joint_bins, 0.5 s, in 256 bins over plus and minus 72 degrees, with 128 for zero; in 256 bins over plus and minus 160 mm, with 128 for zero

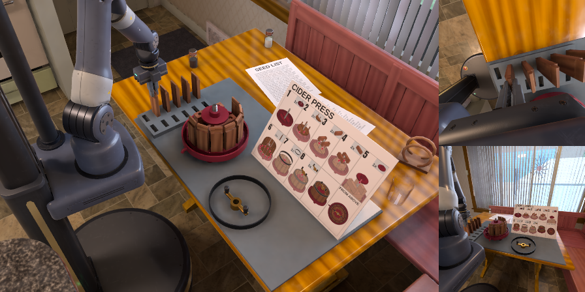R joints -41 33 109 0 38 -58, 329 239 882, 0 0 -100, 99 15 0, 7. Torso joints 513. Base. Camera -15 -916 1862, 32 60 -73, 88 -48 0

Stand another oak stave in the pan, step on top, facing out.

129 118 126 127 139 131 0 128 128 128 128
